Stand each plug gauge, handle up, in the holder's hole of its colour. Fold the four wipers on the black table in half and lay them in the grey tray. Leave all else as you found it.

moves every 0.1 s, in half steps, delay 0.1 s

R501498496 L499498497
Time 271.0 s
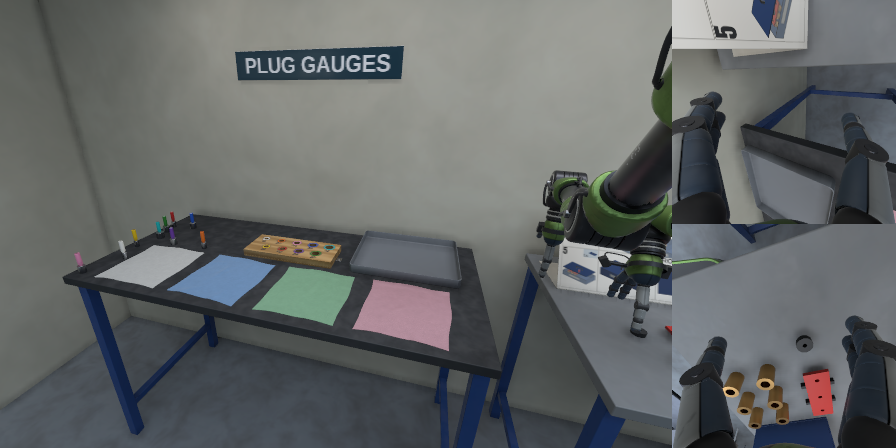C522 R683621408500600500544500590126t500425646i512574647m488574647e690540341 L662611463521588543461548421126t500575645i512426647m488426647e619548375

R507498497502502501500 L497498498501498498500
R514496500503506502500 L493496500501494496500
R529494503508512503500 L486496500501490491500
R541492504511518505500 L479496502501484488500
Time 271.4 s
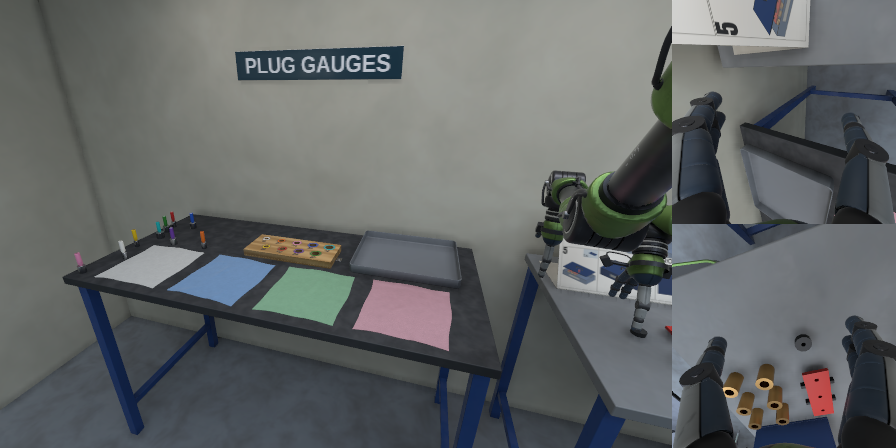C522 R684620409499600501546500589126t500425646i512574647m488574647e691540340 L661610464522587544464549420126t500575645i512426647m488426647e619548375

R557490506517524507500 L471496504501478484500
R570486507520530509500 L464492507502474480500
R580480507522534510500 L461492504502472477500
R583474504522536510500 L456490504500470476500
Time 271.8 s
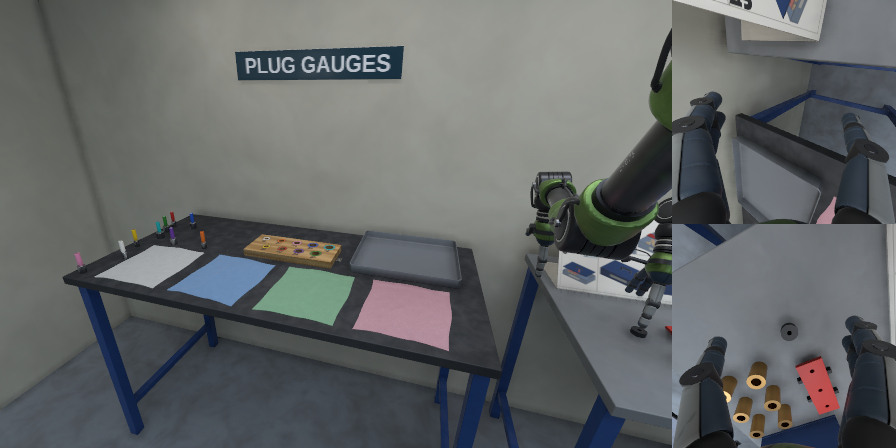C522 R695619411496599511559493580126t500425646i512574647m488574647e697546334 L656610465525585547480552417126t500575645i512426647m488426647e614551373

R583470499522536510500 L457488502501470474500
R584466498523536509500 L454484502501470474500
R585462493523536509500 L454484500501470474500
R586460489523536509500 L455482498500470476500
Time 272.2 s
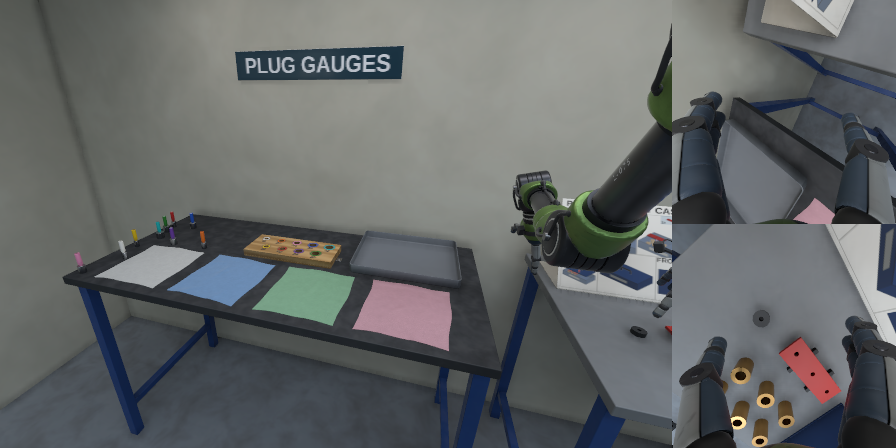C522 R710613412494596526576488563126t500425646i512574647m488574647e704553325 L648608466528580552504554416126t500575645i512426647m488426647e607556369

R585458483521536508500 L455480495500470476500
R584456478523534506500 L454478492500472476500
R582456474524534507500 L454476492501472474500
R579456470524534507500 L454474490499472473500
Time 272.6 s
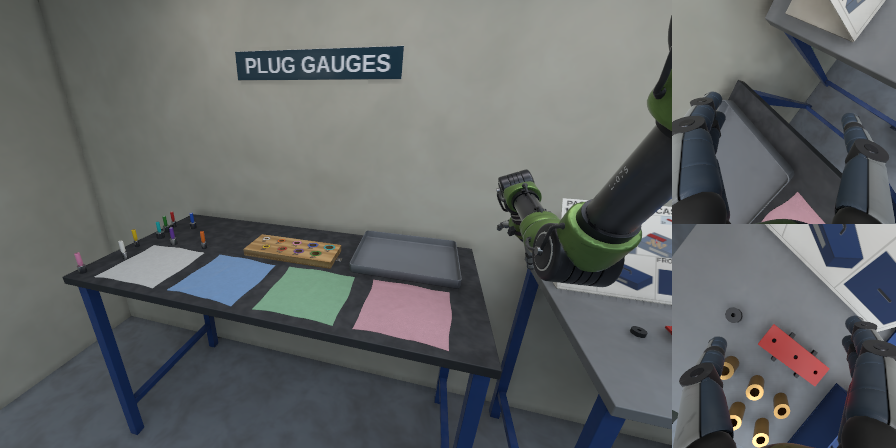C522 R725606409497592540589484543126t500425646i512574647m488574647e709558316 L640604466530576558528551418126t500575645i512426647m488426647e601560364

R580456465524536507500 L453472487499472473500
R578454462524536507500 L454470485499472473500
R577456456524536507500 L455468481499472473500
R575456452524534507500 L456466479498472472500
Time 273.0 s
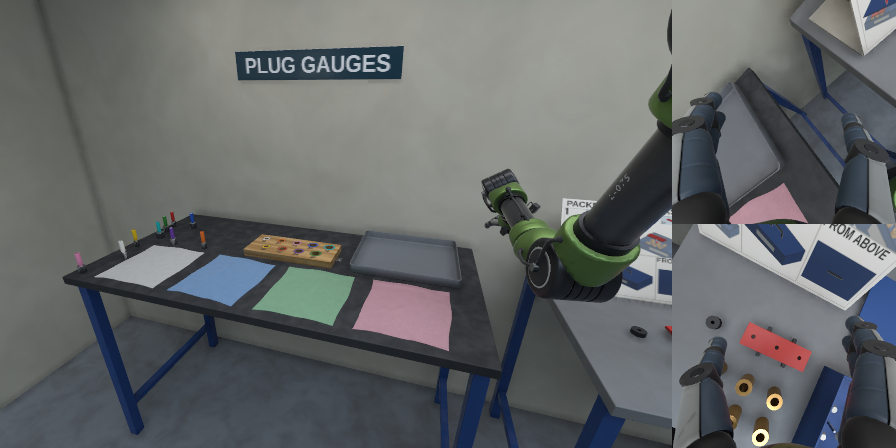C522 R739598404503584554597484520126t500425646i512574647m488574647e711563305 L632599464532571563549544425126t500575645i512426647m488426647e596564358

R571458447524534507500 L456462476499474470500
R569460443525534505500 L454460475499474470500
R563462437525534505500 L456458472499474470500
R561462433525534505500 L456456469499476470500
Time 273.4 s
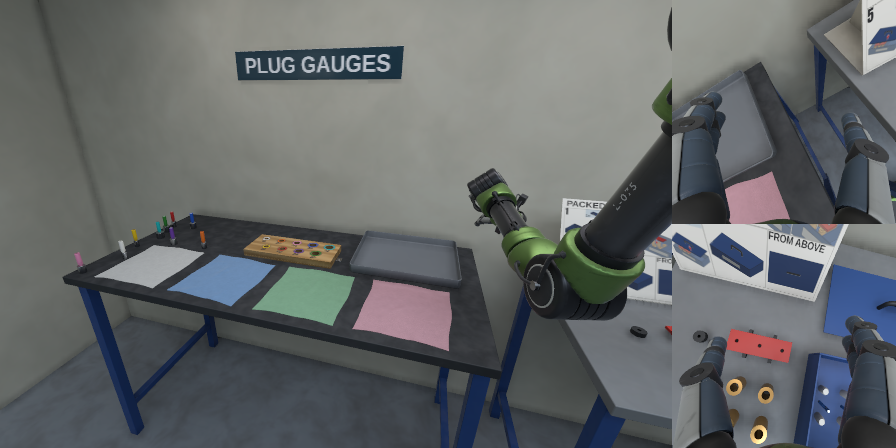C522 R752590395512576564599487497126t500425646i512574647m488574647e710567295 L624593460533566567568532434126t500575645i512426647m488426647e592567350

R556462430527534504500 L458454466499476470500
R553464427527534504500 L457452463497476469500
R546466427525532503500 L463452462499478470500
R536470430524530504500 L467454463498482472500
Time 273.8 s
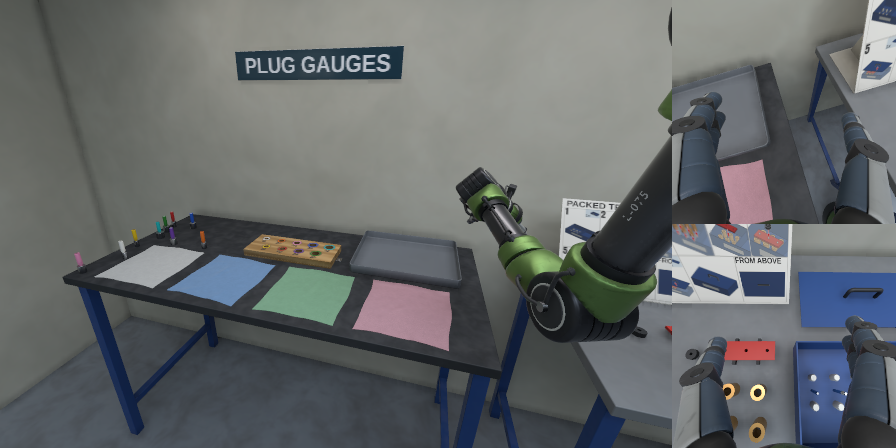C522 R763584383524565572596492475126t500425646i512574647m488574647e706570284 L617584455535560572582517446126t500575645i512426647m488426647e589569342

R529474437520526502500 L472458466500486476500
R522478447518520503500 L476464471499488480500
R517482458514516500500 L482472477500490483500
R512486469512512501500 L487478484499492487500
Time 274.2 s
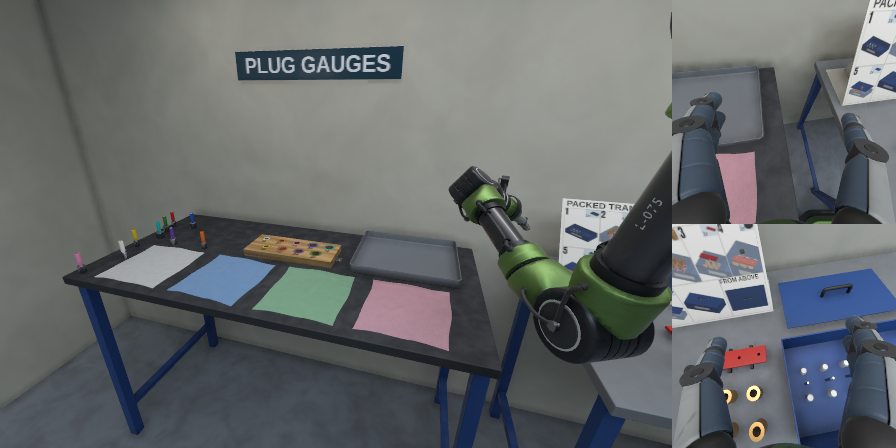C522 R768579372534557575592498460126t500425646i512574647m488574647e699572276 L612577449537556574588504453126t500575645i512426647m488426647e589571335

R508490479 L491486489
R504494488503504499500 L496492492
L498496496501500498500
L499498497
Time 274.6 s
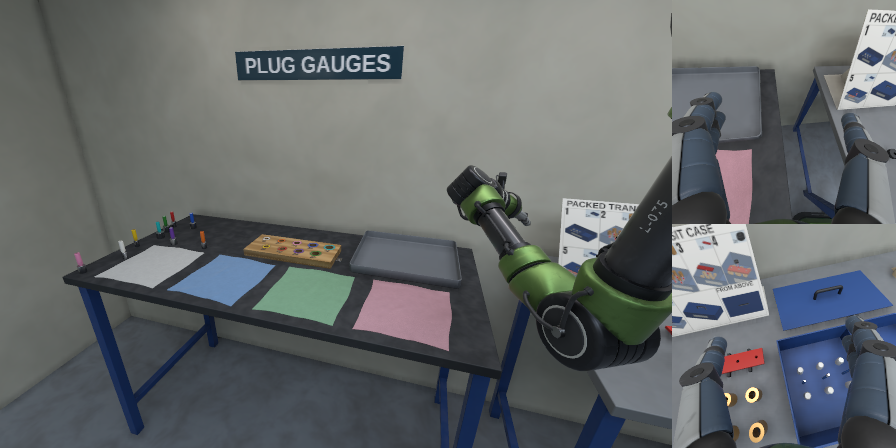C522 R770577369537554576590500456126t500425646i512574647m488574647e696572273 L610575447537554575590500456126t500575645i512426647m488426647e588571332

hold
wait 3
R499498497 L498498496
hold
hold
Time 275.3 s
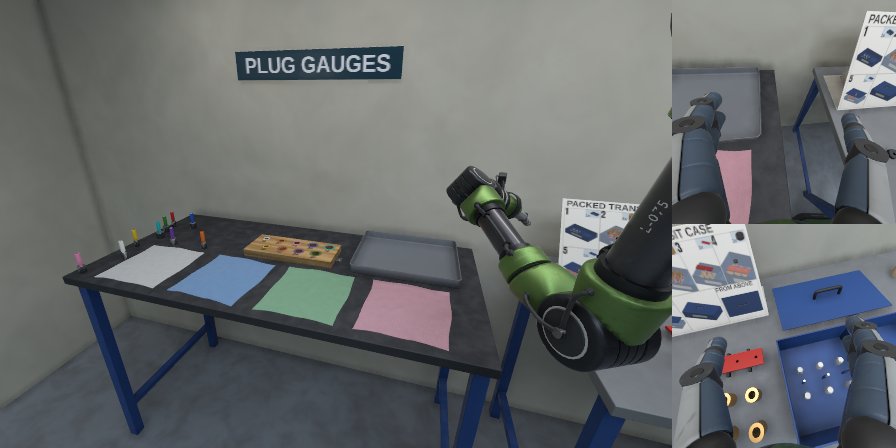C522 R770577369537554575590500456126t500425646i512574647m488574647e696572273 L610575447537554575590500456126t500575645i512426647m488426647e588571332

R499498497 L499498497
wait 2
E497500
E482499
E454496
E420494
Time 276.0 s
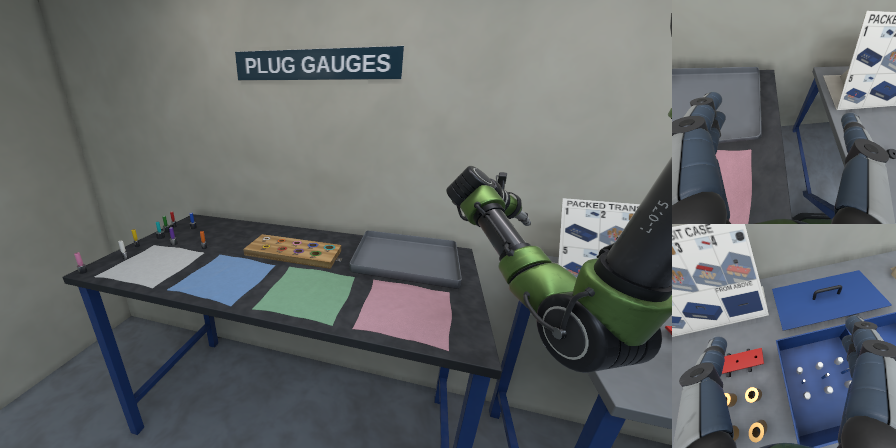C522 R770577369537554575590500456126t500425646i512574647m488574647e696572273 L610575447537554575590500456126t500575645i512426647m488426647e588571332

E389491
E368490
E360489
E365490
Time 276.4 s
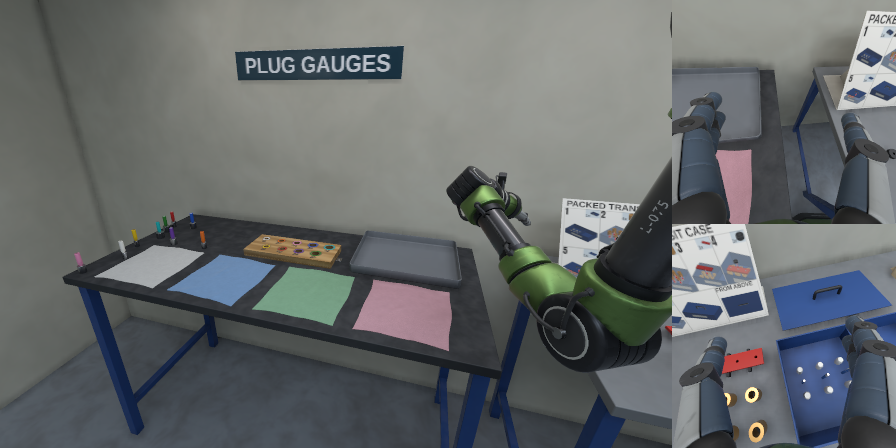C522 R770577369537554575590500456126t500425646i512574647m488574647e696572273 L610575447537554575590500456126t500575645i512426647m488426647e588571332

E382491
E411493
E447496
hold
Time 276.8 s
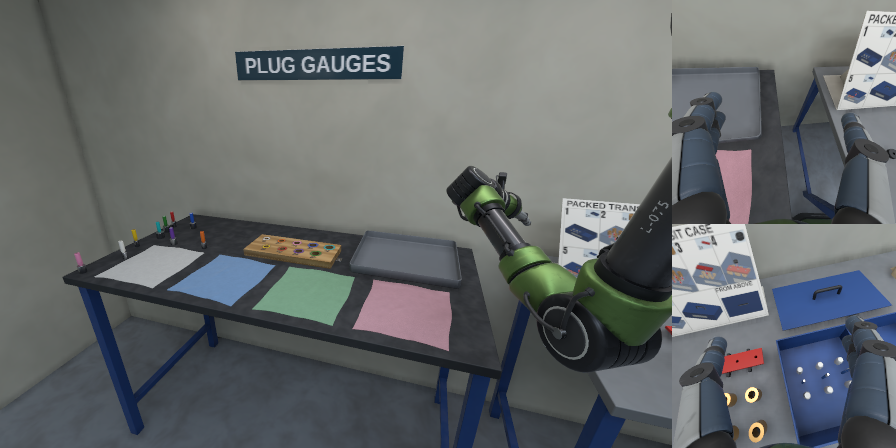C522 R770577369537554575590500456126t500425646i512574647m488574647e696572273 L610575447537554575590500456126t500575645i512426647m488426647e588571332

hold
hold
hold
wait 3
B500506502
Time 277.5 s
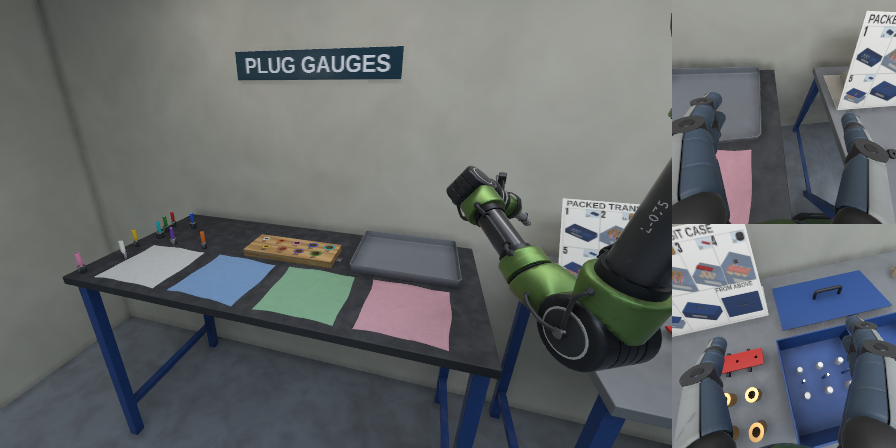C522 R770577369537554575590500456126t500425646i512574647m488574647e696572273 L610575447537554575590500456126t500575645i512426647m488426647e588571332

B499515505
B497526508
B496537512
B496546515
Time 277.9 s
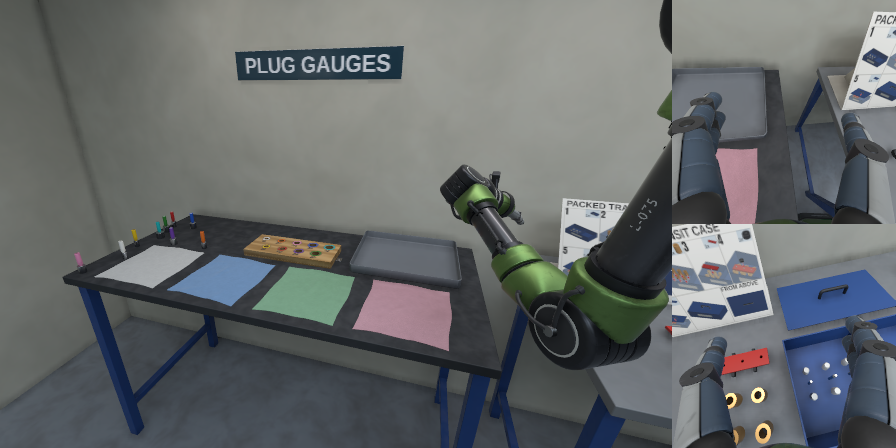C522 R764578372536554576590500457126t500425646i512574647m488574647e690572276 L604574448536554576590501457126t500575645i512426647m488426647e582571334

B495552517
B494557518
B493560520
B494561520
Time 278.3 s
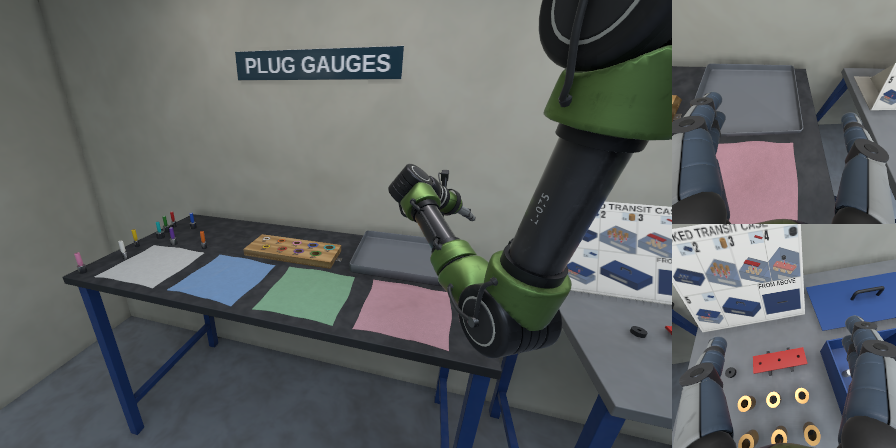C522 R736577387532554578592500462126t500425646i512574647m488574647e669572287 L572575455532554578592500462126t500575645i512426647m488426647e558571339

B494560520
B494558519
B494553517
B496546515
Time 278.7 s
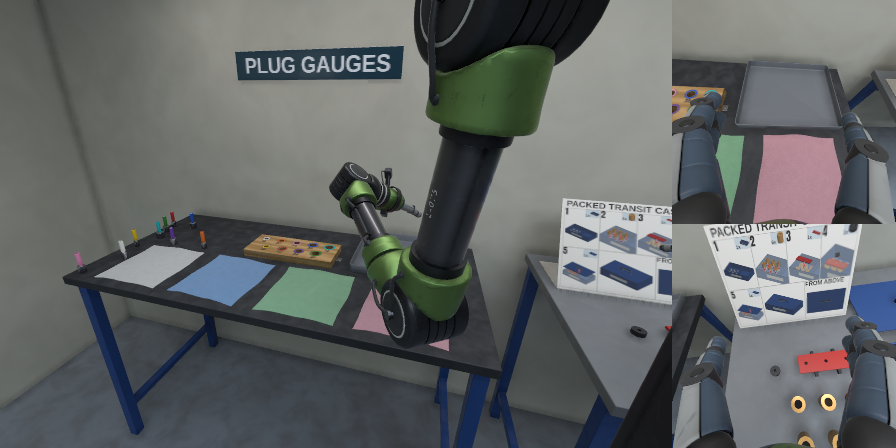C522 R704577402528554579595500467126t500425646i512574647m488574647e643572298 L536575460528554580594500467126t500575645i512426647m488426647e529571343

B497538513
B497529510
B498519506
B499508502
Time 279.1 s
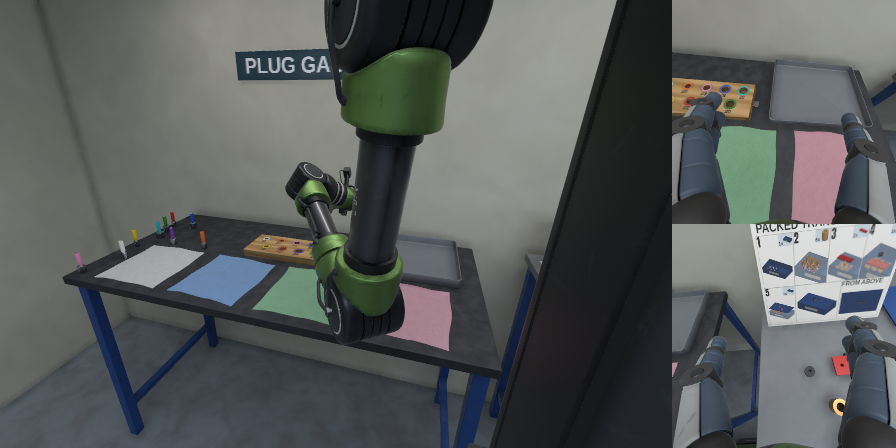C522 R682577411525554580596499471126t500425646i512574647m488574647e626572305 L512575462525554581596500471126t500575645i512426647m488426647e510571345

B500503500
B500505500
B500511500
B500516500
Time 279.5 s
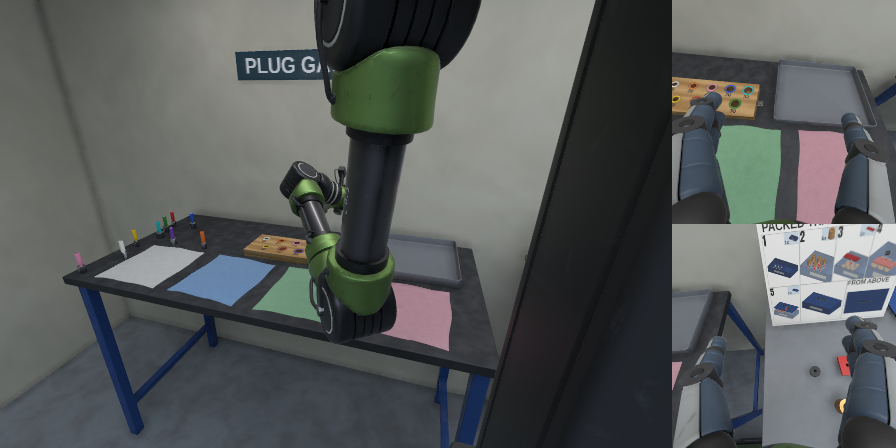C522 R680578412524554581596500471126t500425646i512574647m488574647e623572306 L510574462524554581596500471126t500575645i512426647m488426647e507571345

B500521500
B500526500
B500530500
B500534500
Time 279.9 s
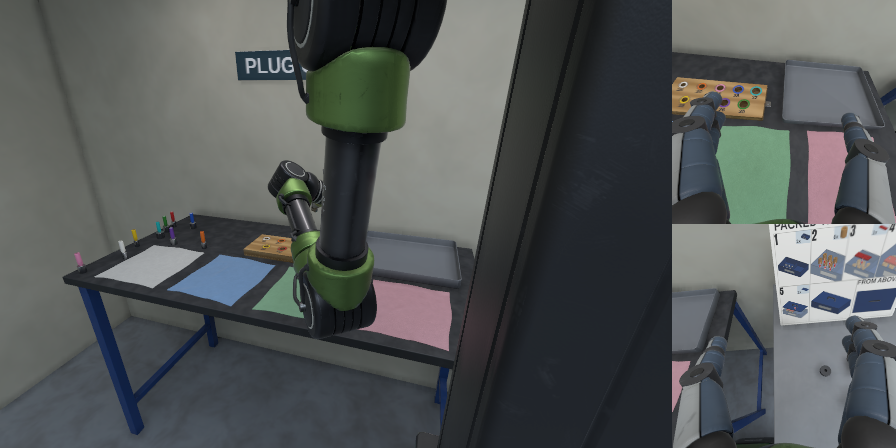C522 R671577415524554581596500472126t500425646i512574647m488574647e614572308 L501575465524554581596500471126t500575645i512426647m488426647e498571348

B500537500
B500541500
B500545500
B500549500
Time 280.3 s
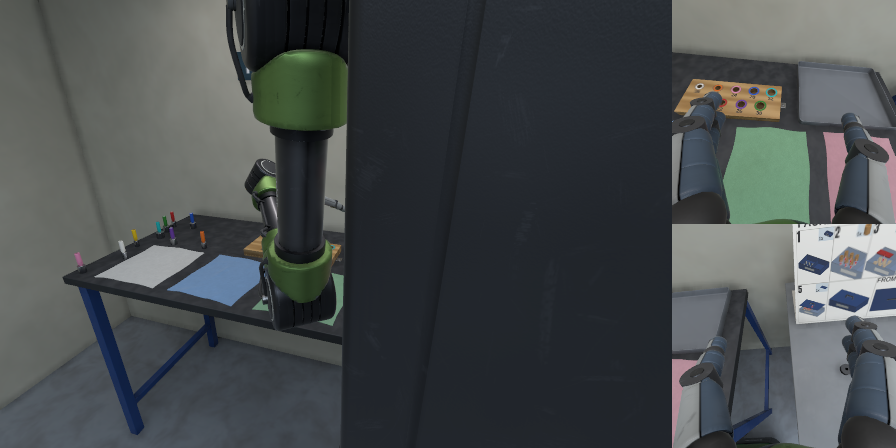C522 R656577419524554581596500472126t500425646i512574647m488574647e599572313 L485575469524554581596500471126t500575645i512426647m488426647e483571353

B500552500
B500556499
B500558499
B500560500
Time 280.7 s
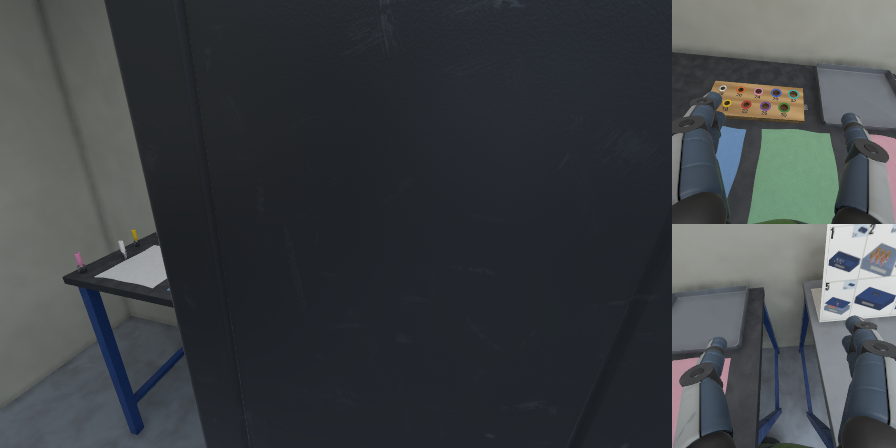C522 R634577426524554581596500471126t500425646i512574647m488574647e577572319 L463575476524554581596500471126t500575645i512426647m488426647e461571359

B500562500
B500565500
B500566500
B500567500
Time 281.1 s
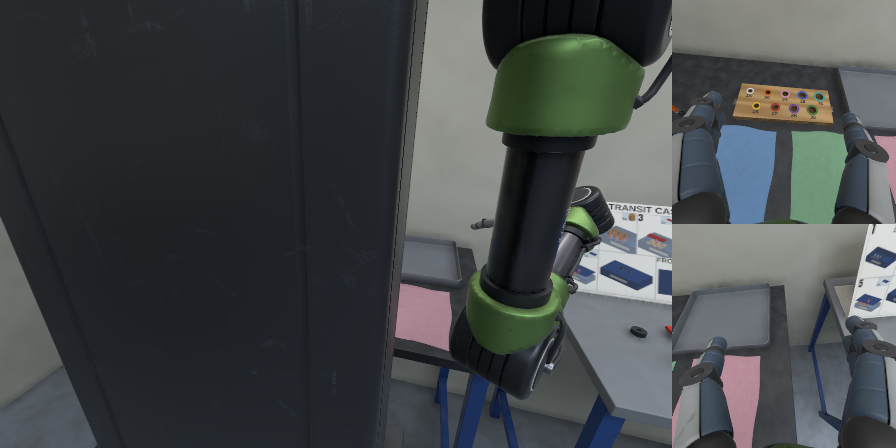C522 R607577433524554581596500471126t500425646i512574647m488574647e550572327 L437575484524554581596500471126t500575645i512426647m488426647e434571367

B500568499
B500569499
B500569500
B500569500
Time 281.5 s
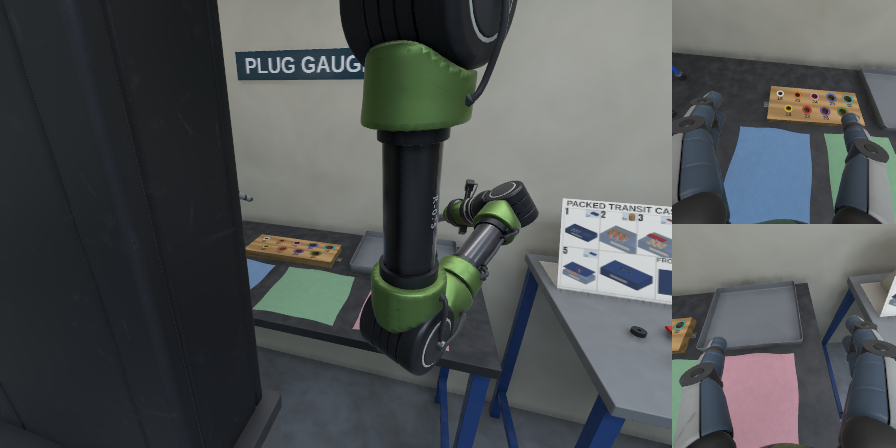C522 R578577442524554581596500471126t500425646i512574647m488574647e521572335 L408575493524554581596500471126t500575645i512426647m488426647e406571376

B500569500
B500568500
B500567500
B500566500
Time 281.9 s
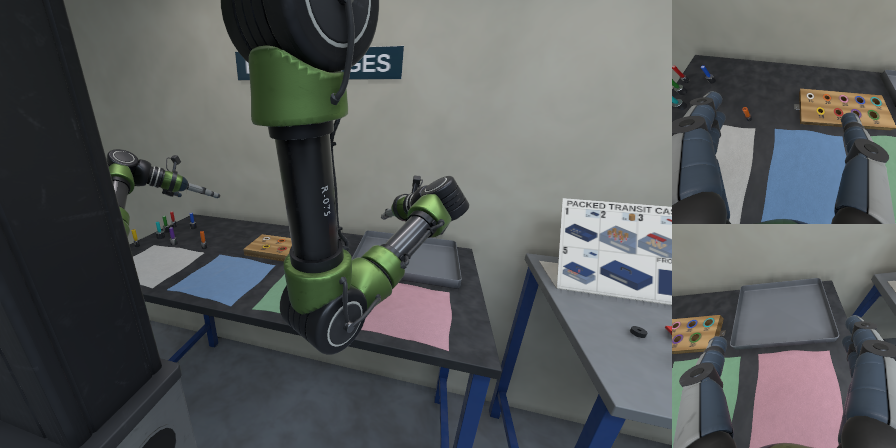C522 R549577451524554581596500471126t500425646i512574647m488574647e492572344 L379575501524554581596500471126t500575645i512426647m488426647e376571384

B500564500
B500562499
B500560499
B500557500
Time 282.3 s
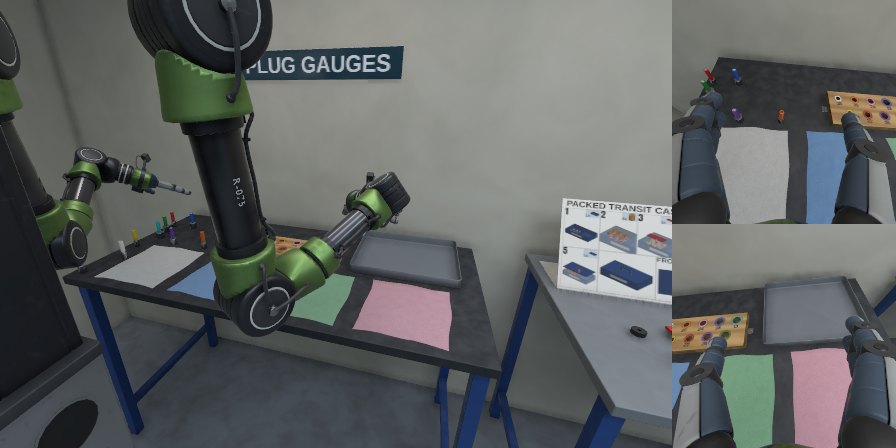C522 R522577459525554581596500471126t500425646i512574647m488574647e465572352 L352575510525554581596500471126t500575645i512426647m488426647e349571393

B500554500
B500551500
B500548500
B500545500
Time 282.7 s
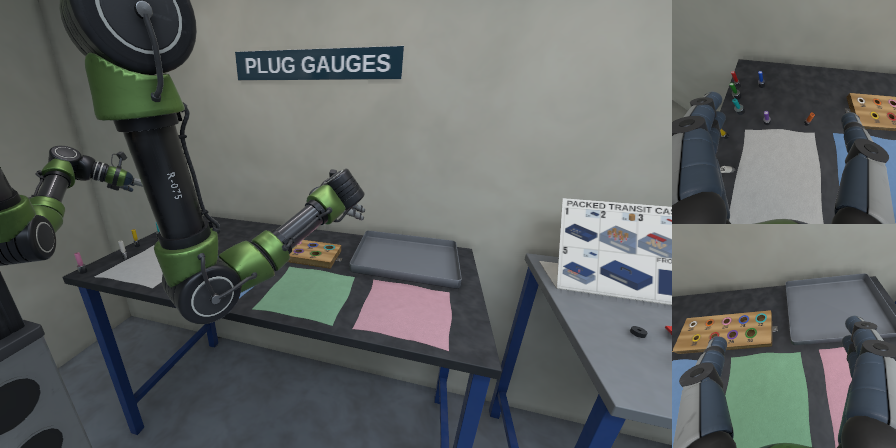C522 R498577466525554581596499471126t500425646i512574647m488574647e441572359 L328575517525554581596500471126t500575645i512426647m488426647e326571400

B500541499
B500537500
B500532500
B500528500
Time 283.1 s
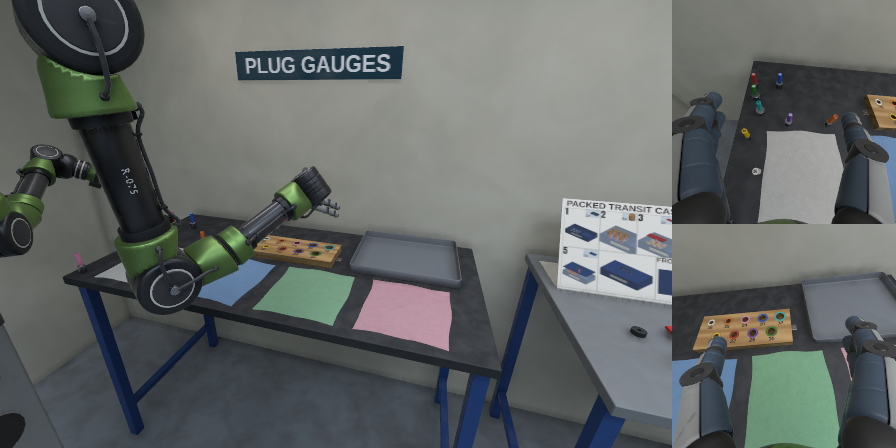C522 R481577471525554580596499471126t500425646i512574647m488574647e424572364 L311575522525554581596500471126t500575645i512426647m488426647e308571405

B500524500
B500519500
B500514500
B500510500
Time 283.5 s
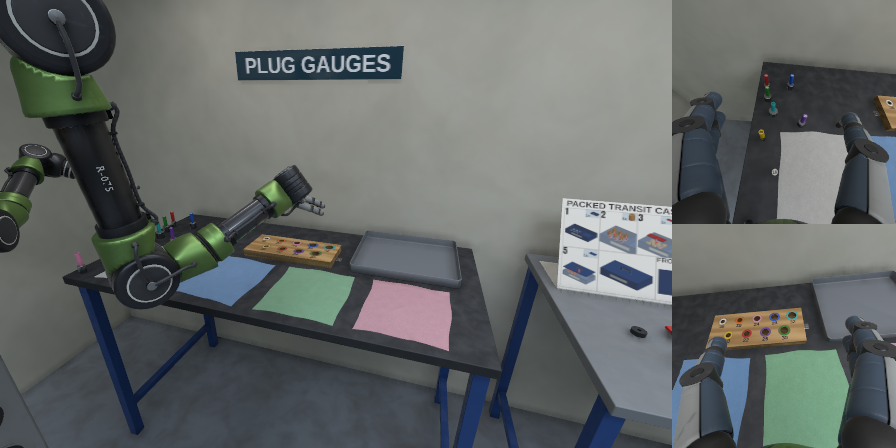C522 R470577474525554580596499471126t500425646i512574647m488574647e413572368 L300575525525554581596500471126t500575645i512426647m488426647e298571408

B500506500
hold
hold
hold
